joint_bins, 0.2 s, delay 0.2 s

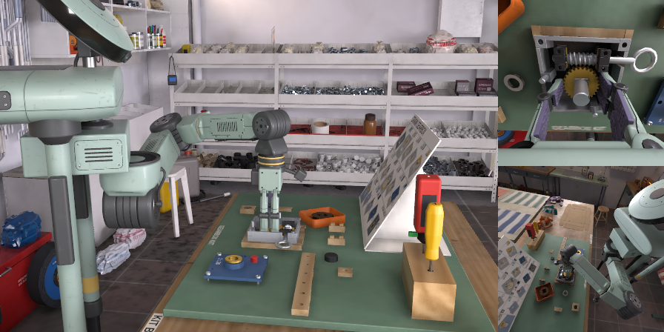R joints -78 103 68 130 65 97 -38, 553 55 52, 0 0 -100, -31 -95 0, 56. Torso joints 602. Base. Camera 269 -1188 502, 18 96 -23, 98 -18 -1

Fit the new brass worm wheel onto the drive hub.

128 128 128 128 128 128 128 150 128 128 128 128
